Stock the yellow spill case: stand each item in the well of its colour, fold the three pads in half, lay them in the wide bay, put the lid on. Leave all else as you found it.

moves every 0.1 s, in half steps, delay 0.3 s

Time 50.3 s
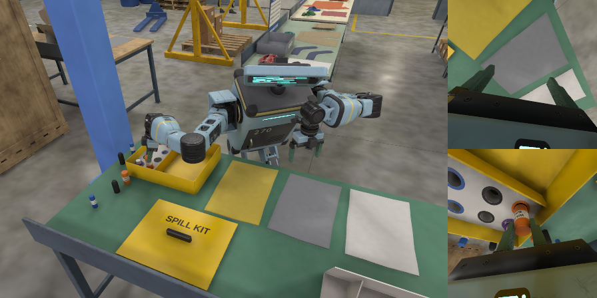C536 R403722536472596490532499405030e467665482 L581687491500600499596500529110e649644525

R500524500
R500528500
R500528500
R499526502
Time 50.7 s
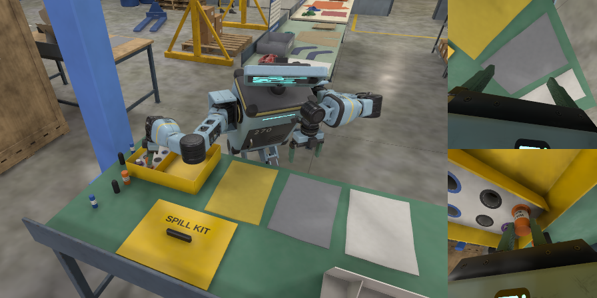C536 R403726536472596490532500405030e467666482 L581687491500600499596500529110e649644525

R500522500
R500512500
hold
hold
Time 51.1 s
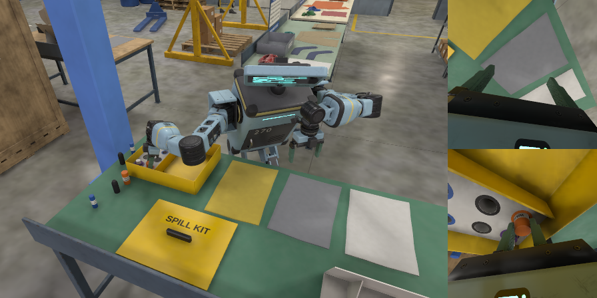C536 R403732536472596490532499405030e466668482 L581687491500600499596500529110e649644525

R500504500
R500506500500500500510
R500506500500500500508
hold
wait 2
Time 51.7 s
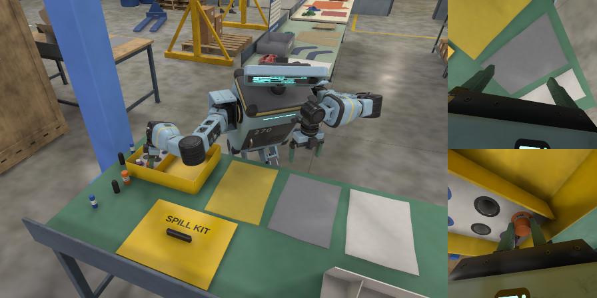C536 R404733536472595490532499405036e466669483 L581687491500600499596500529110e649644525

hold
R501488498
R501476498
R500462500
R500452500
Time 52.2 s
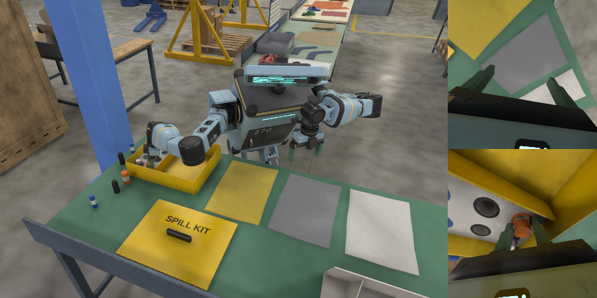C536 R403733536472595490532499405038e466669483 L581687491500600499596500529110e649644525

R497442498
R490438494501500498504
R470448484505496491500
R449466472508492484507
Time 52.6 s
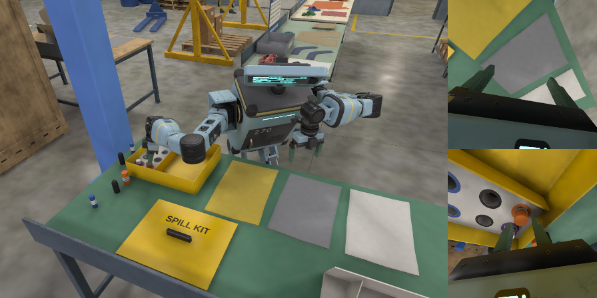C536 R403724536472595490532499405038e467666482 L581687491500600499596500529110e649644525

R430486462510490476500
R423498458511488474503
R430506462511486474500
R443512468510488476500
